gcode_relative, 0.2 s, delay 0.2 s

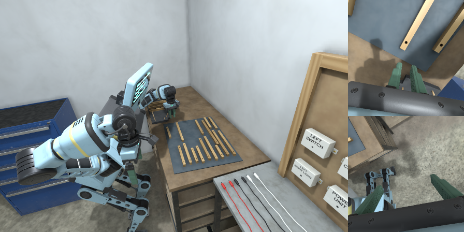R 272 -418 284, 0 0 -100, 0 -100 0, 110. L 407 303 72, 0 1 -100, -91 -41 0, 21. Base. Camera 429 -890 759, -1 87 -50, 100 -4 -8

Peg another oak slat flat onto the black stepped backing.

T2 G91 G1 X12.2 Y-33.2 Z-8.7 A0.0 B-0.1 C-5.7 S20.7
